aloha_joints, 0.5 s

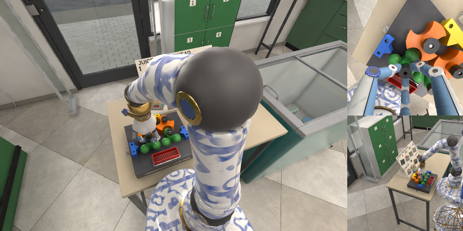R joints -29 6 -11 128 2 46 97, 373 103 117, 0 0 -100, 17 -99 0, 21, tips 0 -17 145, 16 9 145, -17 10 145. Torso joints 525. Base. Head -21 51. Camera 12 125 693, 59 -22 -78, -35 -94 0
[-0.505, 0.104, -0.198, 2.233, 0.029, 0.809, 1.688, 0.15, 0.000, -0.017, 0.145, 0.016, 0.009, 0.145, -0.017, 0.010, 0.145, 0.525, 0.000, 0.000, 0.000, -0.359, 0.890]

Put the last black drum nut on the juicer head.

[-0.680, 0.113, -0.380, 2.232, 0.055, 0.813, 2.657, 0.05, 0.000, -0.011, 0.142, 0.007, 0.005, 0.141, -0.007, 0.004, 0.140, 0.525, 0.000, 0.000, 0.000, -0.360, 0.890]
